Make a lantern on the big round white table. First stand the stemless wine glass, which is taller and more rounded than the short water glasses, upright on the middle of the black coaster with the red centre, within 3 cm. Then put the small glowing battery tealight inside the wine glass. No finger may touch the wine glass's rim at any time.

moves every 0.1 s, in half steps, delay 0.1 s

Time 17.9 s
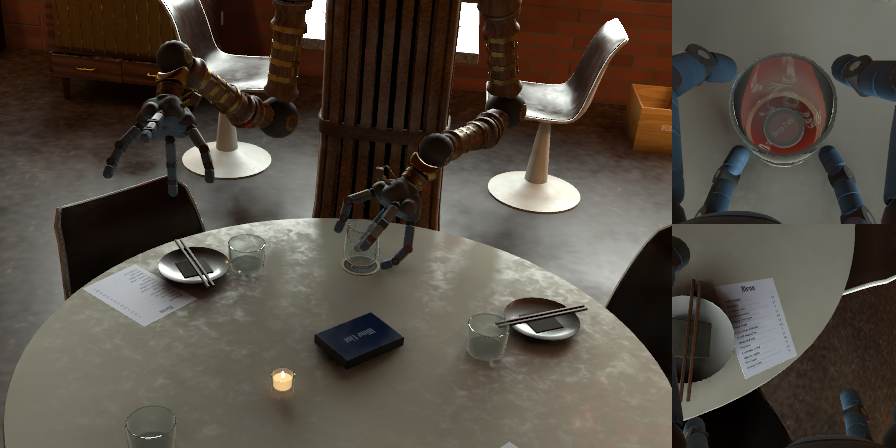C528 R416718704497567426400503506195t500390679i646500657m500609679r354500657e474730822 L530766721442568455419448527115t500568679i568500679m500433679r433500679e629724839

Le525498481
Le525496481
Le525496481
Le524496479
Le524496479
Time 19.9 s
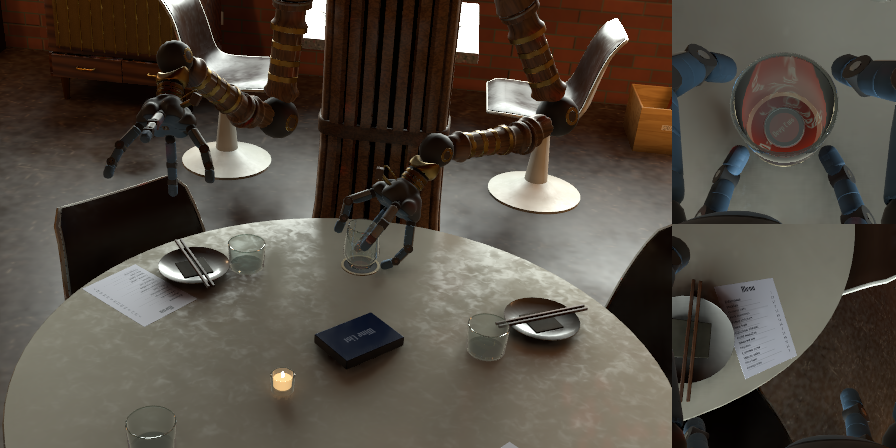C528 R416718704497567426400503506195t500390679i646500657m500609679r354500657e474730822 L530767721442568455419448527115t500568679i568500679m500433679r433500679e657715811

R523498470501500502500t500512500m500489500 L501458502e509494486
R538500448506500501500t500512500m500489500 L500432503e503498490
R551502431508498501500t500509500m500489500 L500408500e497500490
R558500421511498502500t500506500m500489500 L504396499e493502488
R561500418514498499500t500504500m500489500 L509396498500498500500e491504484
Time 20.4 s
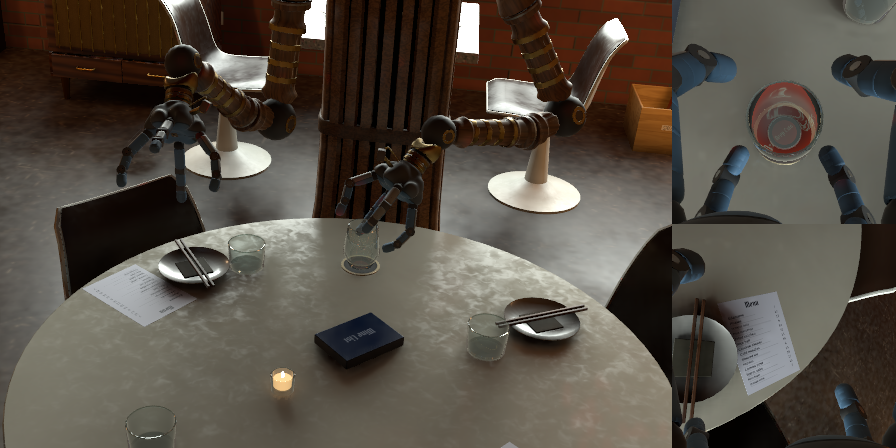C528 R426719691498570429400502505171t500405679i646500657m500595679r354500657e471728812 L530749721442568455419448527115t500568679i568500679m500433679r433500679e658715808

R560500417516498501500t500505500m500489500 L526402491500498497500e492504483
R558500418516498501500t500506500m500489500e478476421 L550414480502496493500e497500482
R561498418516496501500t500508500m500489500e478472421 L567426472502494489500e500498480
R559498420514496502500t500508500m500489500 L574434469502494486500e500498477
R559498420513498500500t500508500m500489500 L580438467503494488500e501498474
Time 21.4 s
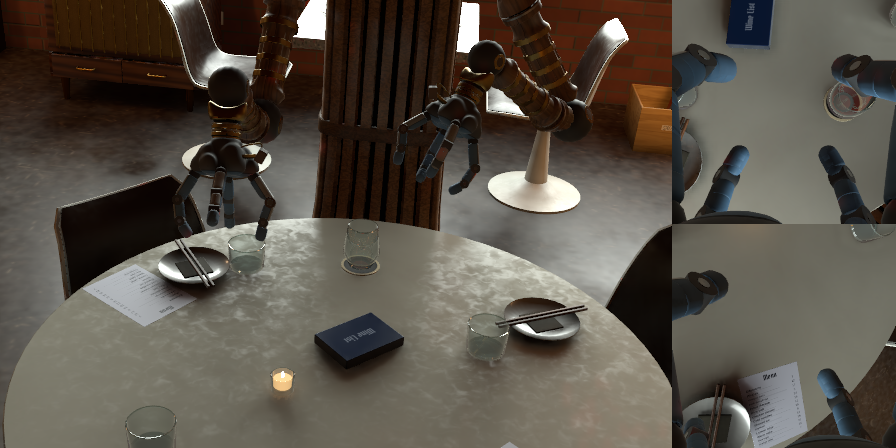C528 R459721644499589454400499501116t500426679i646500657m500562679r354500657e466708765 L566709706460579454409463517115t500568679i568500679m500433679r433500679e661711793

R561500418514496499500t500511500m500487500 L582442465502492486500e536458442
R558500418513496500500t500512500m500487500 L582442465502492486500e544450442
R556498422512496499500t500512500m500493500 L577444466502494486500e546444445
R554498426512498499500t500513500m500494500 L573446467502494489500e545444453
R548498431510498500500t500513500m500496500 L567450472502494489500
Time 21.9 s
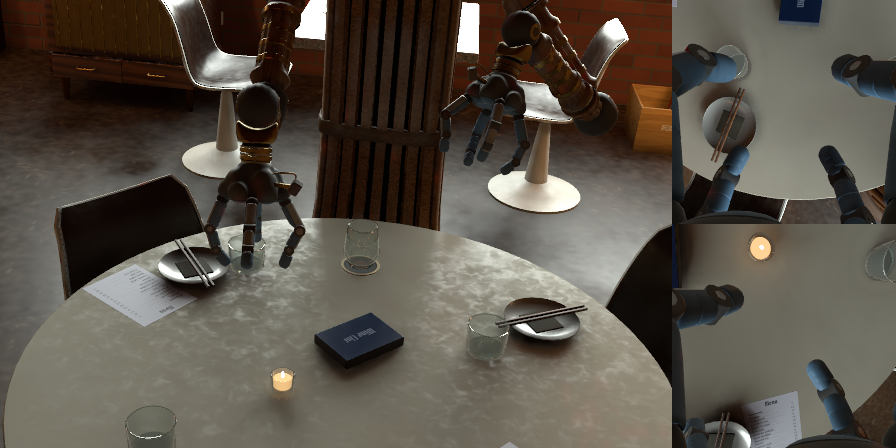C528 R476721621500595468400499499084t500443679i646500657m500546679r354500657e472685741 L589694696473584454404475511115t500568679i568500679m500433679r433500679e673697779

R541498441507498500500m500498500 L557456476501494492500
R537498449503498498500t500505498i498500502m500491497r502500502 L551460478500496493500
R532500456502498499500t500502500i500500501m500499500r500500501 L545464483500498493500e532454483
R527500462t500503499m500496499 L539470485e541444491
R519498475t500508498i496500503m500492497r504500503 L527478489e537452499
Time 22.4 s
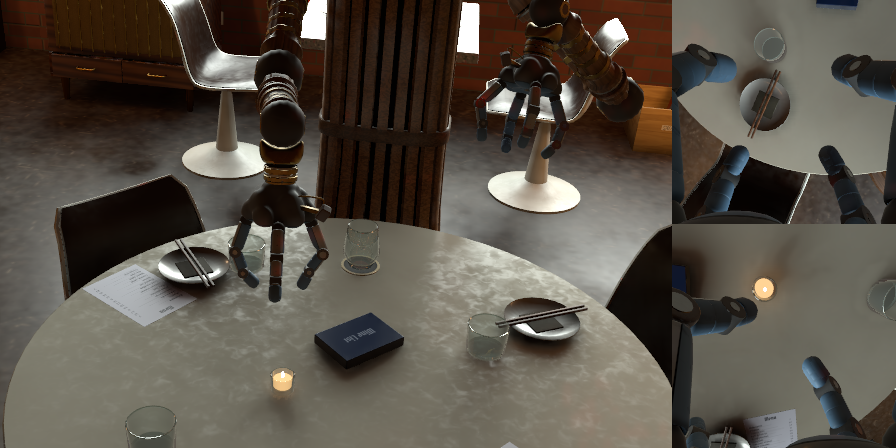C528 R487722605499597475400499497066t500455679i646500658m500540678r354500658e480660727 L604683689480587454402481507115t500568679i568500679m500433679r433500679e683683774

R508498491t500502500i500500499m500502500r500500499 L512488496500498500500e517474499
Rm500504501 L501496502
Ri503500497r497500497
Ri503500498r494500495
hold
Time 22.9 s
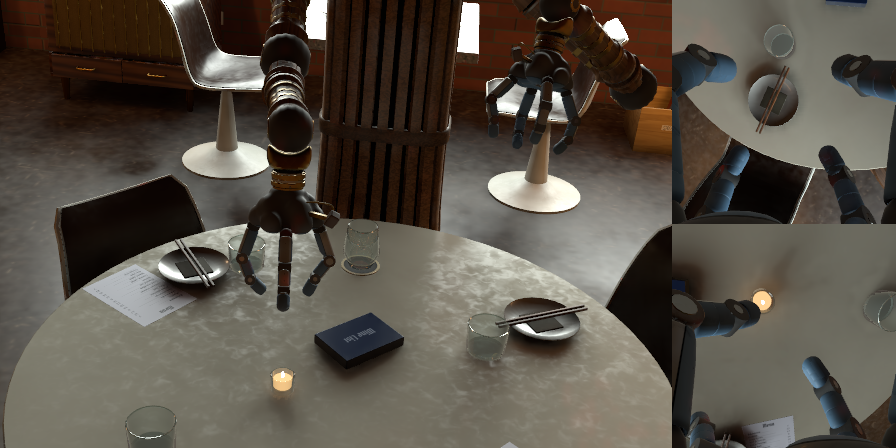C528 R489722602500597474400499497065t500457679i640500663m500542679r360500663e481657726 L607681688481587454402481506115t500568679i568500679m500433679r433500679e686680775

Ri505500496
R498496507i505500496 L498498504
L495498504
hold
hold
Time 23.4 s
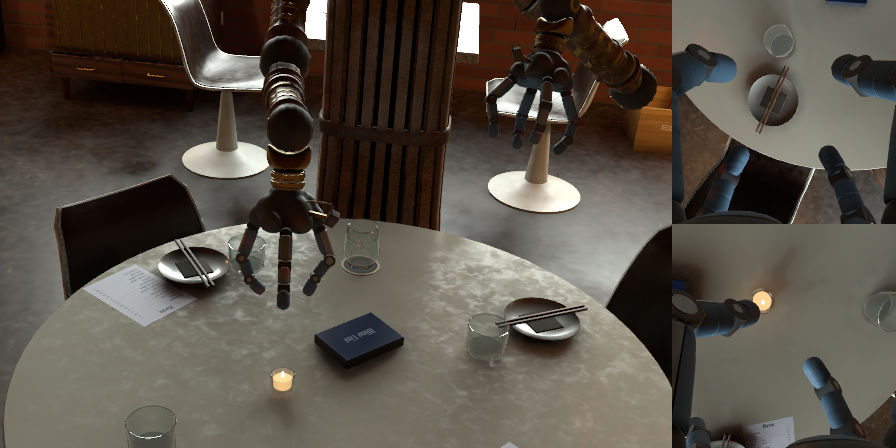C528 R489722603500597474400499497065t500457679i645500658m500542679r354500658e481658726 L607681688481587454402481506115t500568679i568500679m500433679r433500679e686680775

hold
hold
R499504506e504488492 L500504503e500506497
R499514506e502500493 L498516504e499516496
R498528504e502514493 L497528502e499530496
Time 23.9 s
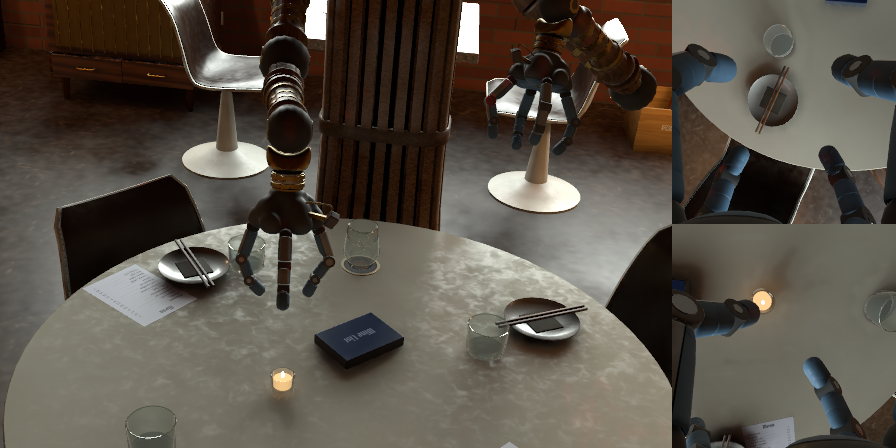C528 R489724603500597474400499497065t500457679i646500658m500542679r354500658e481660726 L607683688481587454402481506115t500568679i568500679m500433679r433500679e686682775

R498538504e505522494 L498538501e498540497
R498548504e505524494 L498548501e497546502
R498542504e504524495 L498544504e498544501
R498536507e504526495 L498536504e499540496
R498534507e504524495 L498534504e499538496
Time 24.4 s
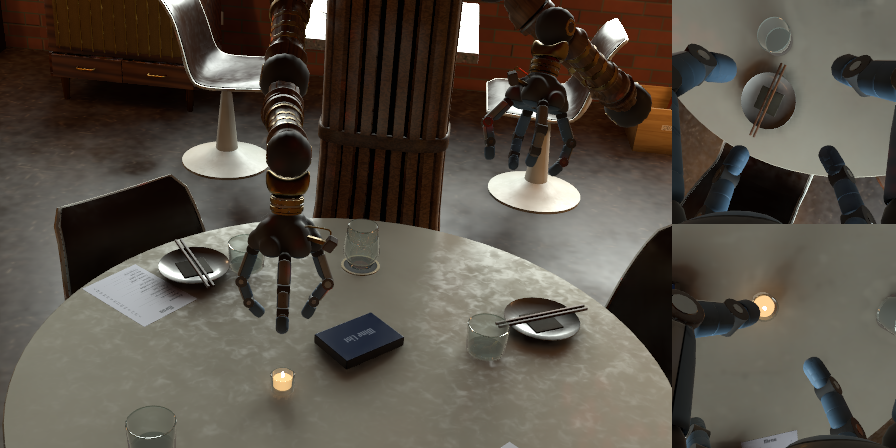C528 R489736603500597474400499497065t500457679i646500658m500542679r354500658e481670726 L607695688481587454402481506115t500568679i568500679m500433679r433500679e685694776

R499534506e502522493 L498534501e499536496
R498534504e502520493 L498534501e499536496
R498534504e504520495 L498534501e499536496
R499534506e504522495 L497534502e499536496
R499530506e504522495 L498532504e499534496
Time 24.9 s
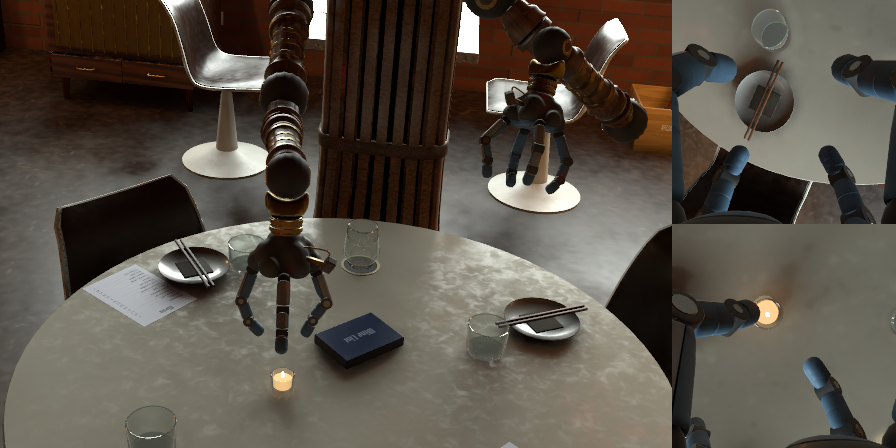C528 R489746603500597474400499497065t500457679i646500658m500542679r354500658e481681726 L607706688481587454402481506115t500568679i568500679m500433679r433500679e685704776

R498530504e504520495 L498532504e499534496
R498534504e502520493 L500534503e499536496
R499536506e504524495 L498536501e499538496
R499534506e504524495 L498534501e498536494
R499530506e504522495 L497528502e500534493
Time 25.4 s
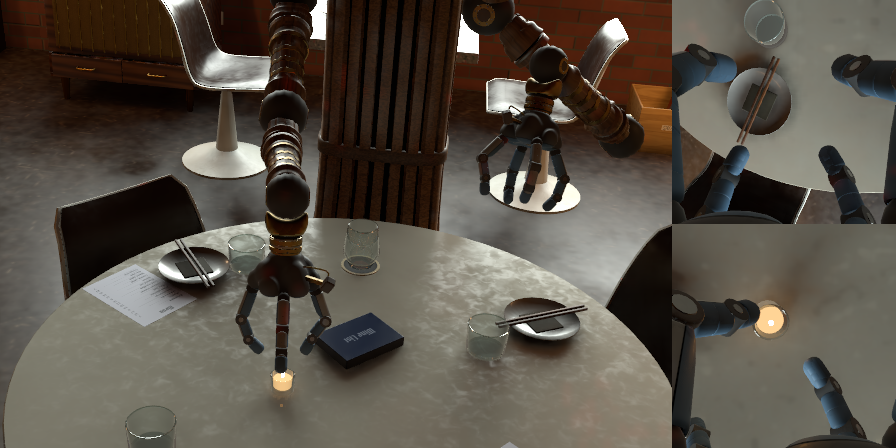C528 R489757603500597474400499497065t500457679i646500658m500542679r354500658e481691726 L607716688481587454402481506115t500568679i568500679m500433679r433500679e685714776

R498520504e502520493 L498520504e502526489
Re502506493 Le502514489
R498498504
hold
hold
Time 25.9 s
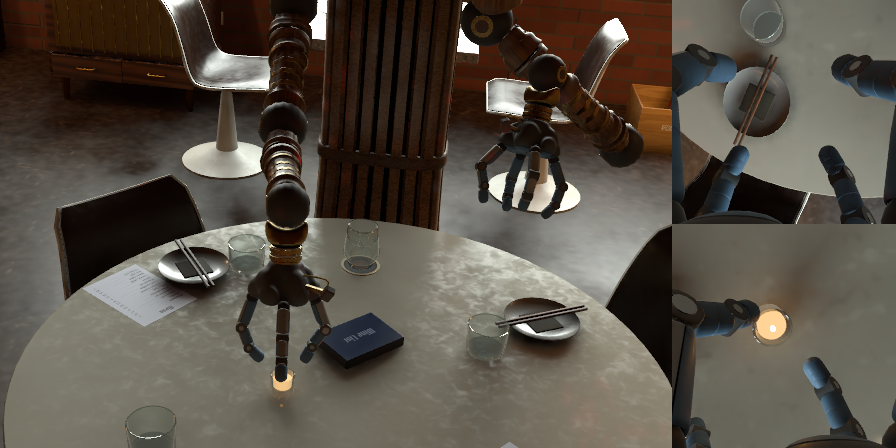C528 R489759603500597474400499497065t500457679i646500658m500542679r354500658e481696726 L607718688481587454402481506115t500568679i568500679m500433679r433500679e686718775

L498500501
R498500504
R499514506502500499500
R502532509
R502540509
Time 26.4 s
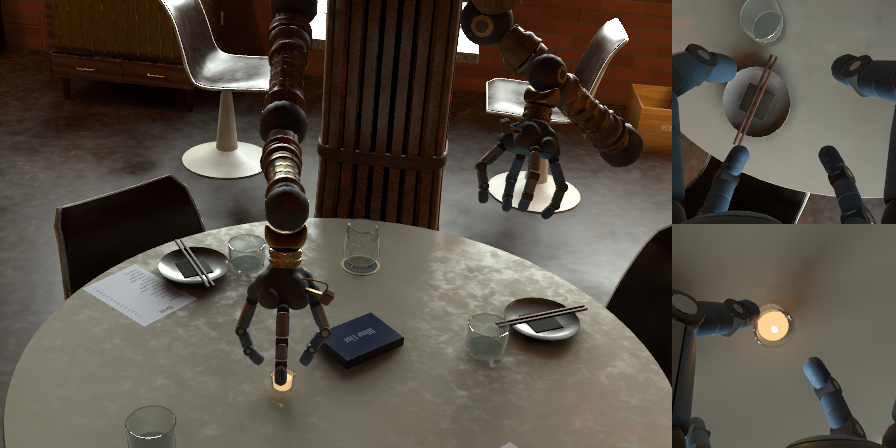C528 R489763603500597475400500497065t500457679i646500657m500542679r354500658e482695726 L607719688481587454402481506115t500568679i568500679m500433679r433500679e686718775

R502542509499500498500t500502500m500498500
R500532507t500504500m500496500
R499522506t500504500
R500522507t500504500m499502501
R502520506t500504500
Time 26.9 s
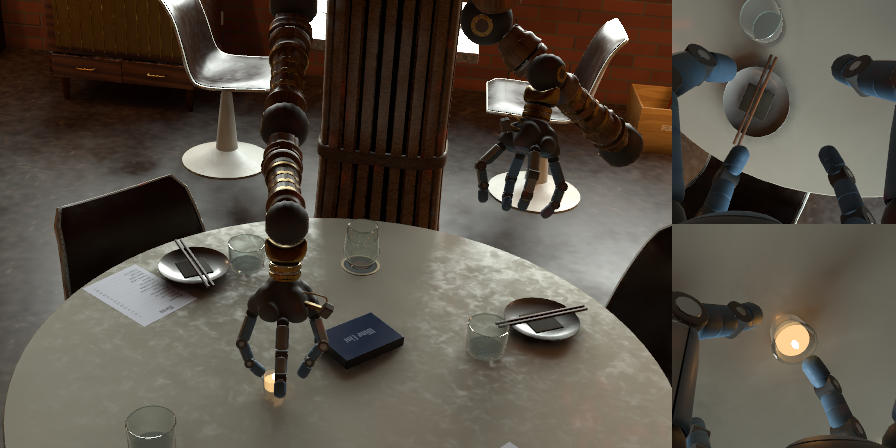C528 R488769604500596474400499498058t500461679i646500657m502539677r354500658e482696726 L607718689481586454402481506115t500568679i568500679m500433679r433500679e686718775

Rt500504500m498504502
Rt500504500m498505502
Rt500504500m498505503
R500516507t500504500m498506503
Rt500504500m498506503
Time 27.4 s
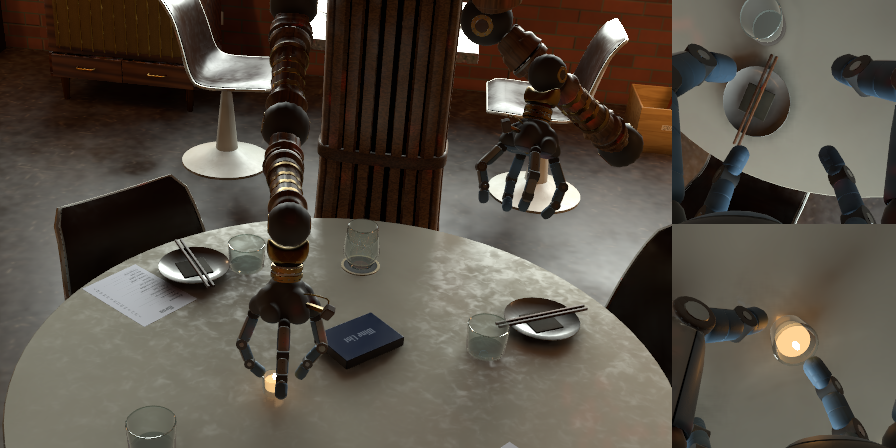C528 R489769603499596474400498498053t500468679i646500657m502540676r354500658e482696726 L607719688481587454402481506115t500568679i568500679m500433679r433500679e686718775

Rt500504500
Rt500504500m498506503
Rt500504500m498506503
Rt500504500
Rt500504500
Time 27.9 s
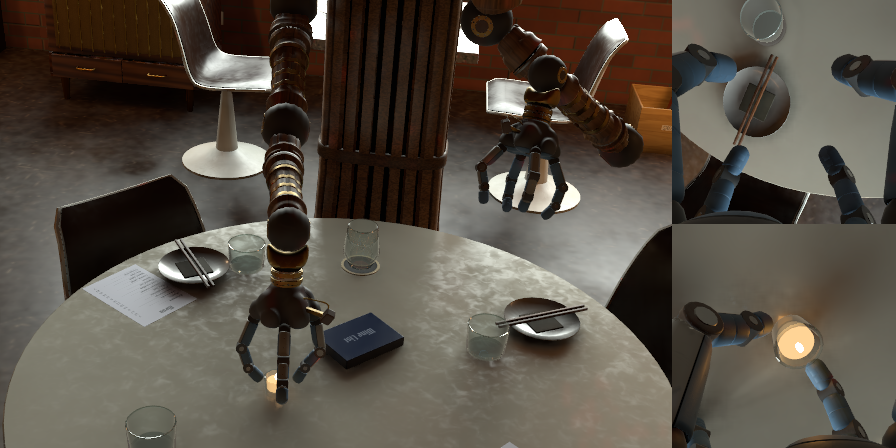C528 R489772603500597475400500497053t500474679i646500657m500546679r354500658e482696726 L607719688481587454402481506115t500568679i568500679m500433679r433500679e686718775

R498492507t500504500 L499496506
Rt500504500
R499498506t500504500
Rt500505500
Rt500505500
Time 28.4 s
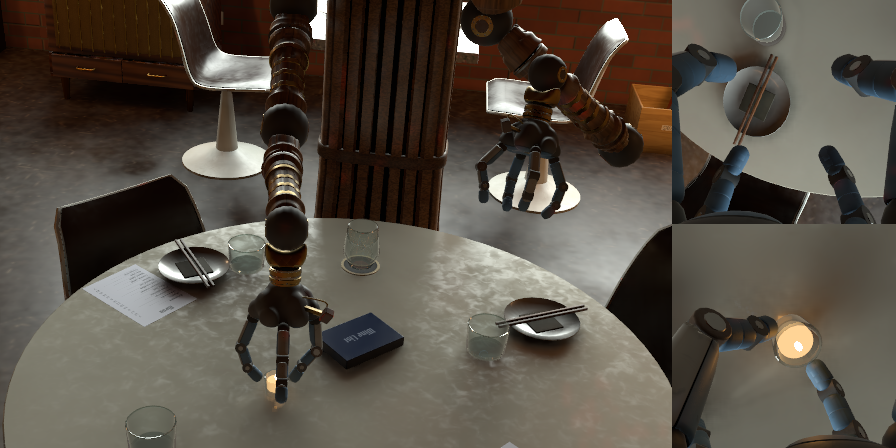C528 R489771604501597474400500497048t500480679i646500657m500547679r354500658e482697726 L607719688481587454402481506115t500568679i568500679m500433679r433500679e686718775

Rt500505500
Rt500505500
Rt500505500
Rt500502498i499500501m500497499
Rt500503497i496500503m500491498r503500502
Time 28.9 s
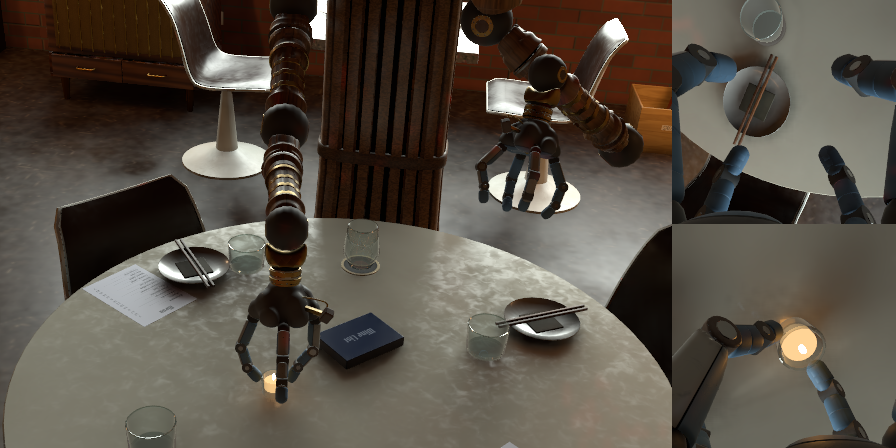C528 R489771604501597474400500497043t500486679i646500658m500548679r354500658e482697726 L607719688481587454402481506115t500568679i568500679m500433679r433500679e686718775

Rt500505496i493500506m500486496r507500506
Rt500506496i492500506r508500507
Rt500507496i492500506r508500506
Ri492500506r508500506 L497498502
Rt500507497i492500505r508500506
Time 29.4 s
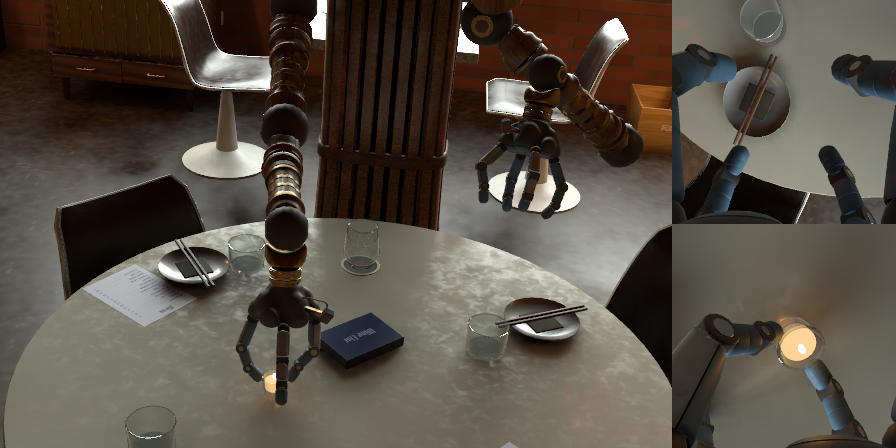C528 R489771604501597475400500497040t500485678i636500666m500545678r363500665e482696726 L607719688481587454402481506115t500568679i568500679m500433679r433500679e686718775

R498498504i492500505r508500506
R498498504i492500505r508500505
R500494510i492500505r508500505
R501486524i492500505r507500505
R500486540i491500504r508500505
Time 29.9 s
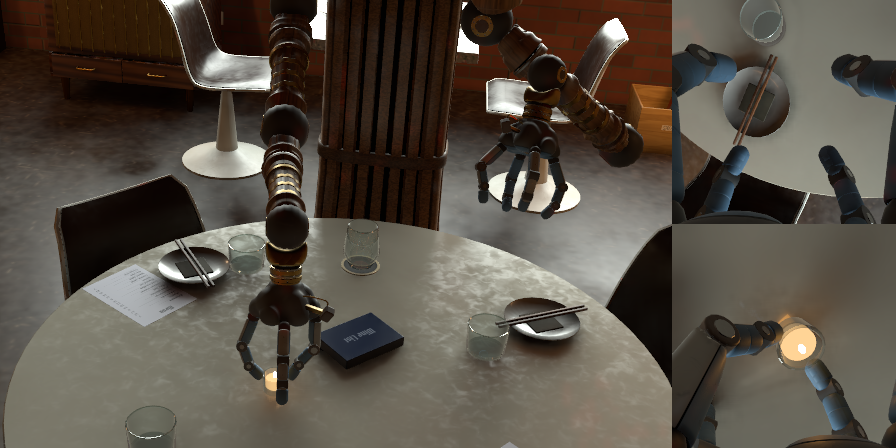C528 R490770606501597475400500497040t500485678i624500673m500545678r371500671e481702728 L607719688481587454402481506115t500568679i568500679m500433679r433500679e686718775

R500494550
R502502549i495500502r501500501 L500498503
R500510533i497500501r501500500
R499512516t500504498i499500501m500493498r501500500
Rt500501500i501500500m500498500r501500500
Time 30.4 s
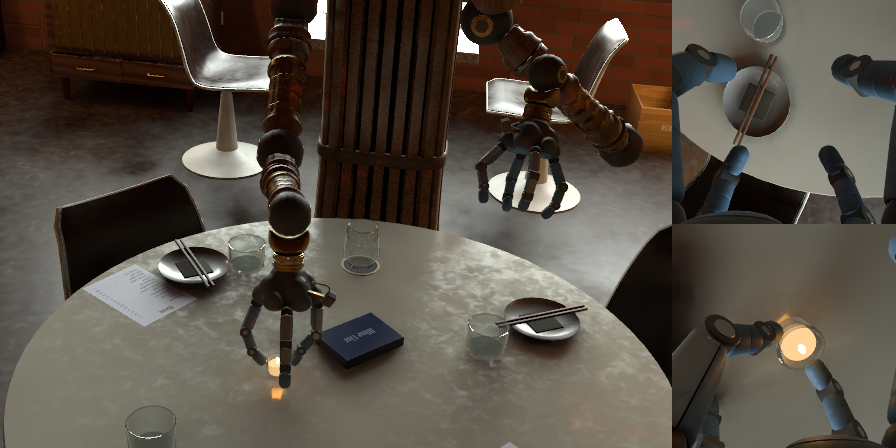C528 R490770615501597474400500497041t500485678i616500676m500545678r376500674e480716736 L607719688481587454402481506115t500568679i568500679m500433679r433500679e686718775

Rt500499500m500501500
Rt500499500i501500499m500501500r501500501
Rt500498499m500502499
Rt500497500m500502500
Rt500490500i508500496m500507500r494500496
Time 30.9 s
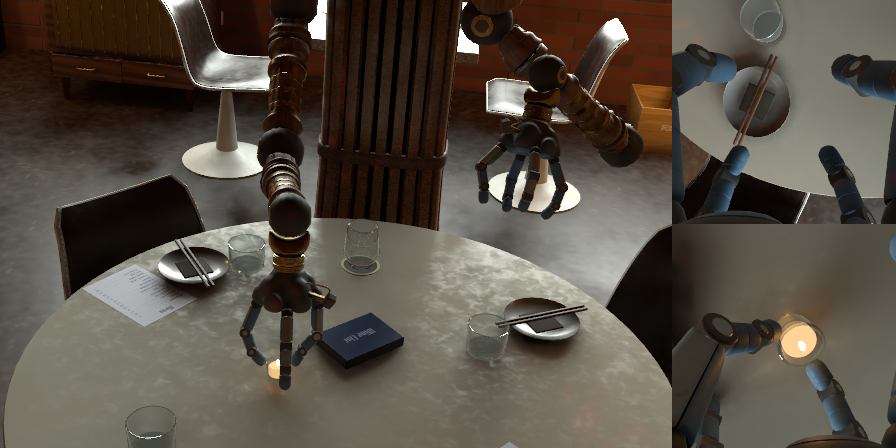C528 R490770615501597476400500497046t500482678i617500676m500548678r377500674e480715736 L607719688481587454402481506115t500568679i568500679m500433679r433500679e686718775

Rt500483500i515500492m500509500r484500489
Rt500483499i522500487m500507500r484500489
Rt500483500i519500488m500502500r484500489
Ri514500490m500498501r484500487
Ri507500494m500496500r491500493
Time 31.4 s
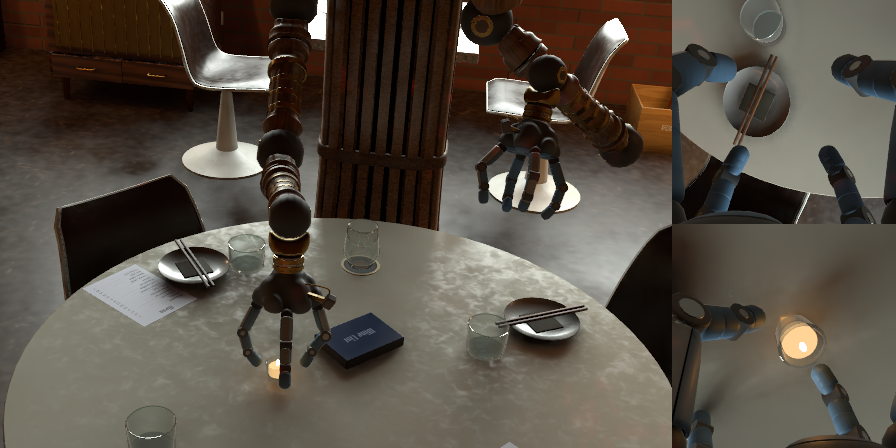C528 R490771615501597475400500497076t500459678i642500661m500555679r358500661e480716736 L607719688481587454402481506115t500568679i568500679m500433679r433500679e686718775

Ri503500497m500495500r496500497
Ri502500498m500495500
Rm500495500
Ri503500497m500495500
Ri505500496m500495500
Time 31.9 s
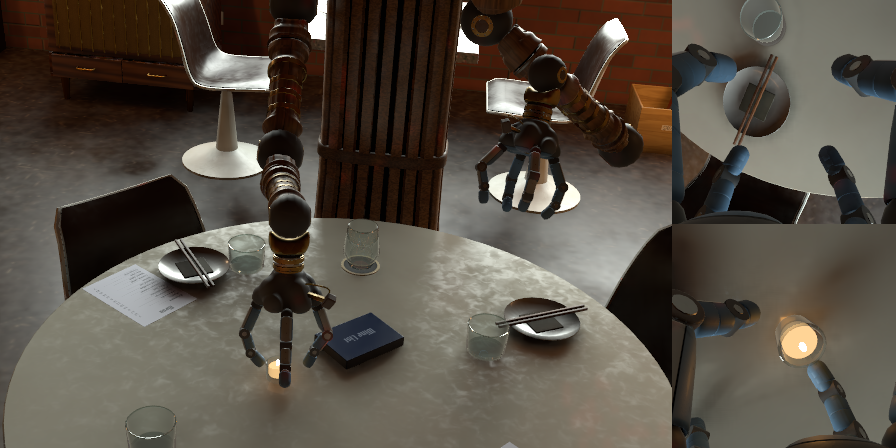C528 R490771615501597474400500497071t500458679i642500661m500548679r354500658e480717737 L607719688481587454402481506115t500568679i568500679m500433679r433500679e686718775

R498500501m500495500
hold
hold
hold
hold
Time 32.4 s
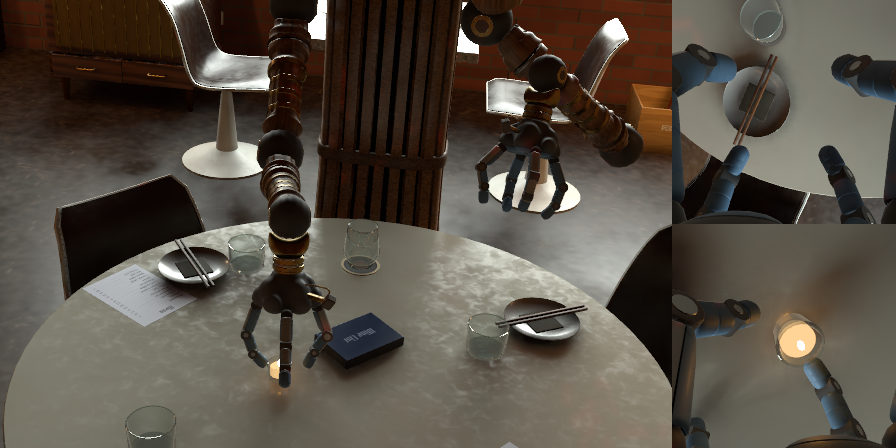C528 R490771615501597474400500497066t500458679i645500659m500543679r354500658e480717736 L607719688481587454402481506115t500568679i568500679m500433679r433500679e686718775

R492496496504500499500
R486496491508498501500t500502500i501500499m500497500
R484496489508498501500t500504500m500495500
R487496492507500500500
Rm500496499r501500501
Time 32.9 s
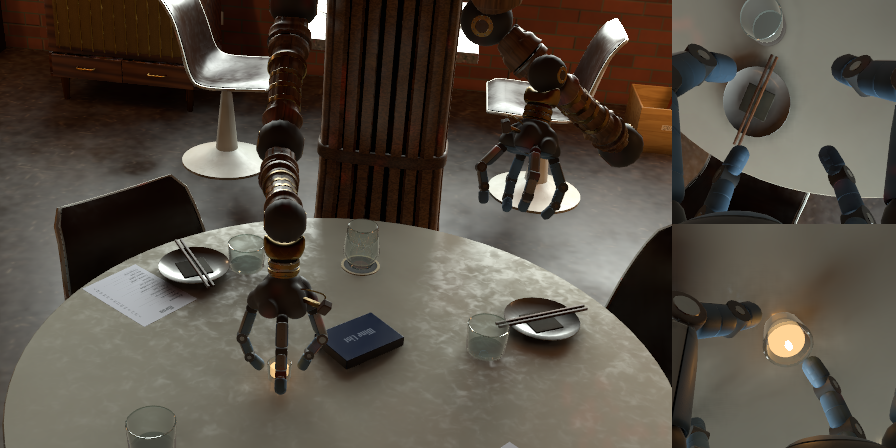C528 R487771612501598481400500497059t500461679i644500660m500539679r354500658e480706731 L607719688481587454402481506115t500568679i568500679m500433679r433500679e686718775

R497496502t500505498i499500501m500492497r504500504
R498498504500500500500t500501500i502500498m500498500r500499500
Rt500503499i501500499m500495499r501500501
Rt500502502i503500497m500499502r498500498
Rt500503501m500497501
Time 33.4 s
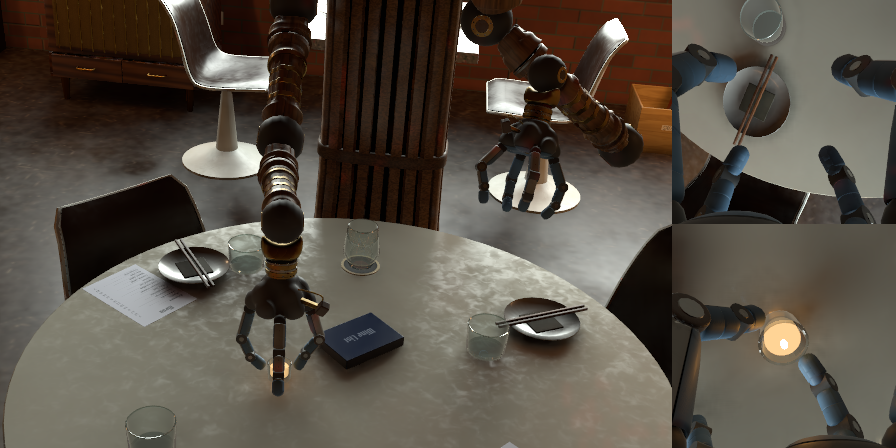C528 R487771612501598481400500497050t500464678i642500661m500534678r356500660e480706730 L607719688481587454402481506115t500568679i568500679m500433679r433500679e686718775

Rt500503501m500497501
Rt500505500m500495500
Rt500505500m500495500
Rt500501499m500498499
Rt500503498i502500498m500493497r499500499
Rt500507496i498500502m500489494r503500502
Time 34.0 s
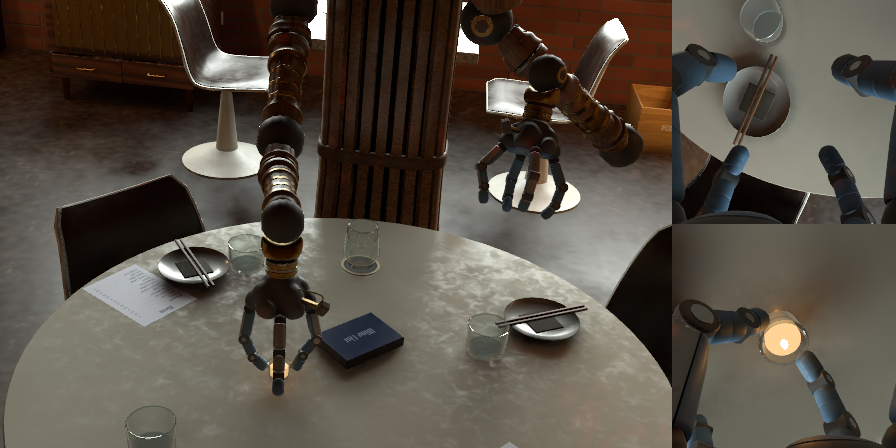C528 R487771612501598481400500497044t500468679i643500661m500531679r357500660e480706730 L607719688481587454402481506115t500568679i568500679m500433679r433500679e686718775

Rt500509496i494500505m500488494r507500505
Ri492500506r508500506
Ri491500506m500489496r505500504
Ri493500505r502500501
Ri492500505
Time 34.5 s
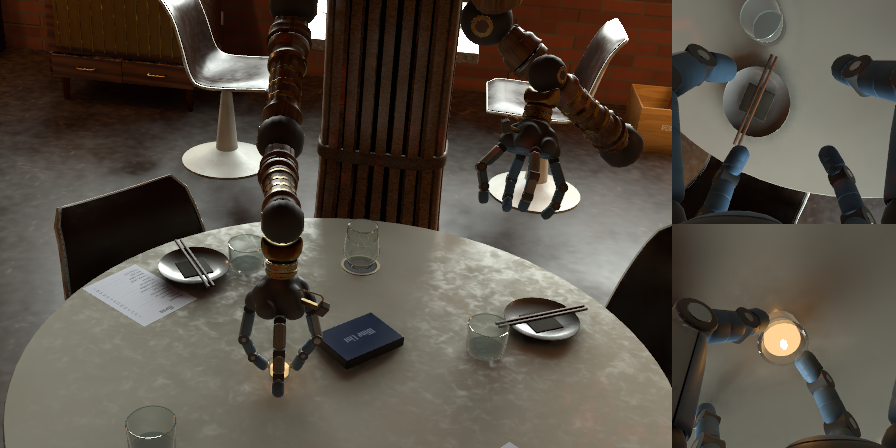C528 R487771612501598481400500497042t500468679i633500668m500530678r370500670e480706730 L607719688481587454402481506115t500568679i568500679m500433679r433500679e686718775

Ri492500505m500489495r501500500
Rr505500503
R498494504i495500503r507500504 L497492502
R498484504i496500502r507500504e501474494 L497484502e499486496
R498476501e502462493 L500476503e499476498
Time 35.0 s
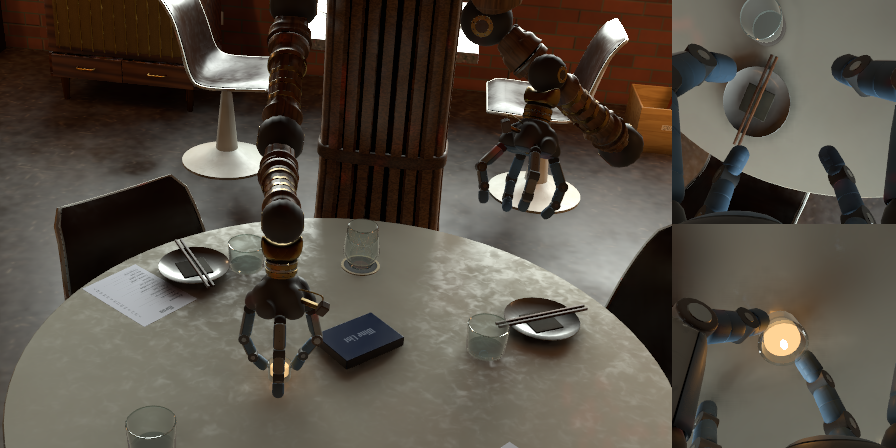C528 R487771612501598481400500497042t500468679i624500674m500530678r375500673e479705730 L607718688481587454402481506115t500568679i568500679m500433679r433500679e686716774

R500466503i497500501r504500502e502454493 L500468503e498470501
R499460506i497500501r504500502e502450496 L498462504e499464498
R498450504e502446493 L497454502e499456496
R498446504i496500502r503500501e502446493 L498446501e500452490
R500446503e502446493 L498446501e500452490
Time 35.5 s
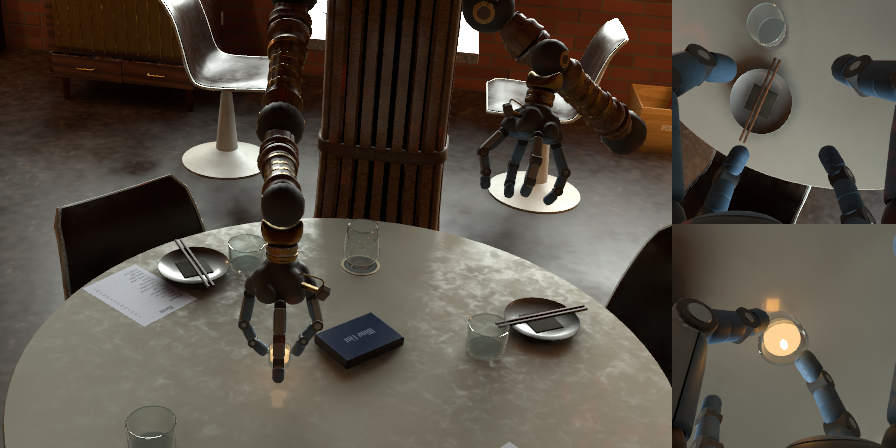C528 R487760612501598481400500497042t500468679i619500676m500530678r381500676e479694730 L607707688481587454402481506115t500568679i568500679m500433679r433500679e686705774

R500454503e502446493 L500454503e499456496
R498458504r502500501e502446493 L500458503e499460498
R498458504e502446493 L497458502e498460497
R498456504e502446493 L497456502e498458497
R498454504e502446493 L497456502e498458497
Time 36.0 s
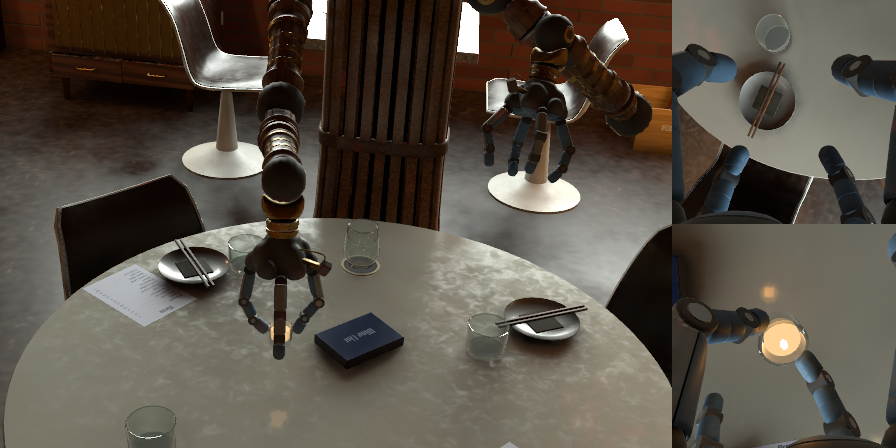C528 R487747612501598481400500497042t500468679i616500677m500530678r384500677e479682730 L607695688481587454402481506115t500568679i568500679m500433679r433500679e686693774

R498454504e502446493 L500456503e500458497
R500458503e502448493 L500458503e499460498
R500460503e502448493 L500460503e498462497
R498460504e504448495 L497462502e498464497
R498458504e504448495 L497458502e498460497
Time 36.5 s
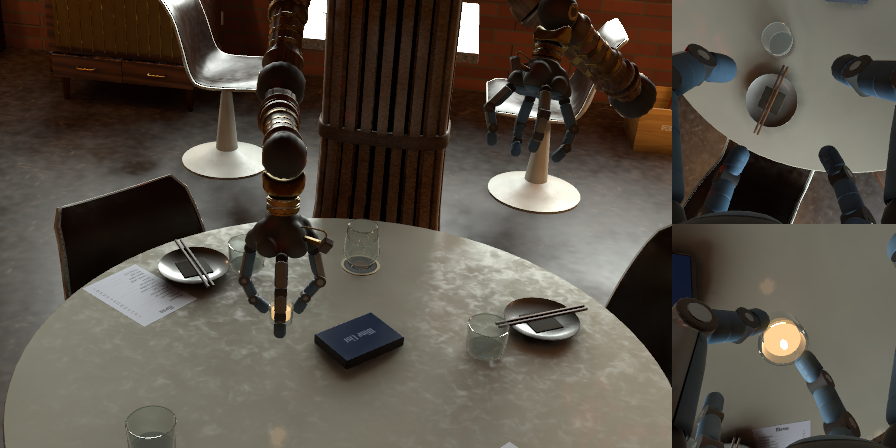C528 R487736612501598481400500497042t500468679i616500677m500530678r384500677e479671730 L607683688481587454402481506115t500568679i568500679m500433679r433500679e686682774

R498456504e502446493 L498456504e499458496
R498458504e502448493 L498458504e499460498
R498458504e502448493 L498460501e498460497
R499456506e502448493 L498458501e498460497
R498454504e502446493 L498456504e499458496
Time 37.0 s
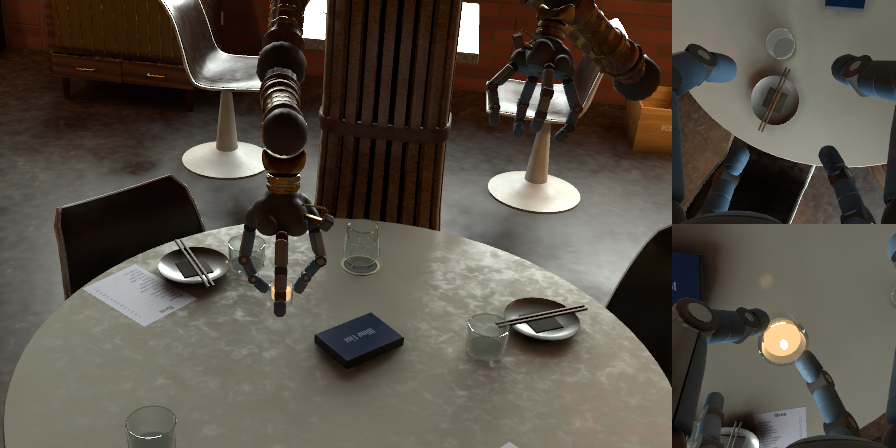C528 R487725612501598481400500497042t500468679i616500677m500530678r384500677e479660730 L607672688481587454402481506115t500568679i568500679m500433679r433500679e686671774

R498458504e502446493 L498458504e499460496
R498460504e502446493 L498460504e498462497
R498458504e502446493 L497460502e498462497
R498458504e502446493 L498458501e498460497
R498458504e502446493 L500458503e498460497
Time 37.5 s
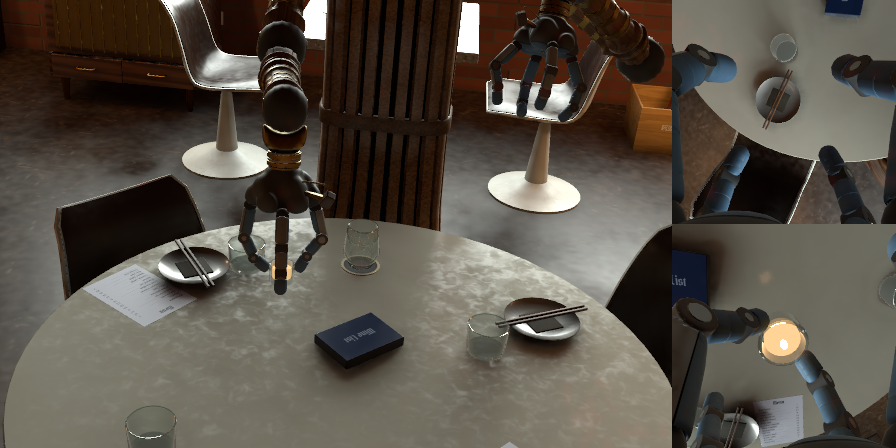C528 R487713612501598481400500497042t500468679i616500677m500530678r384500677e479648730 L607661688481587454402481506115t500568679i568500679m500433679r433500679e686659774

R499460506e505446494 L498460504e499462498
R499466506e505446494 L498466504e497466502
R500476503e502454493 L498476504e497474502
R498484504e502468493 L497486502e497486500
Re502482493 Le498496494
